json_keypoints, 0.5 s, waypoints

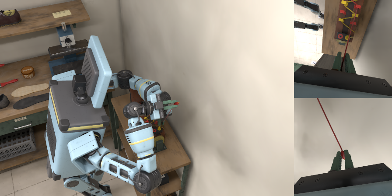R 447 -297 644, 98 -3 -19, 13 80 58, 11. L 477 -116 275, -1 0 -100, 100 -1 -1, 12. Base. Camera -12 -1066 1617, 27 64 -73, 92 -38 0
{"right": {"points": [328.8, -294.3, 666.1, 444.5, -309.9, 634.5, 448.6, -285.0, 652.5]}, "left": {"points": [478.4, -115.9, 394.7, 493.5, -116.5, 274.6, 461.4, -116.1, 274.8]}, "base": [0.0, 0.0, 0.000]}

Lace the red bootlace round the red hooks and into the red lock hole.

{"right": {"points": [329.6, -288.9, 660.2, 445.4, -300.9, 629.3, 448.4, -284.9, 641.0]}, "left": {"points": [478.1, -115.4, 395.0, 487.4, -116.1, 274.9, 467.2, -115.9, 275.1]}, "base": [0.0, -0.1, 0.000]}
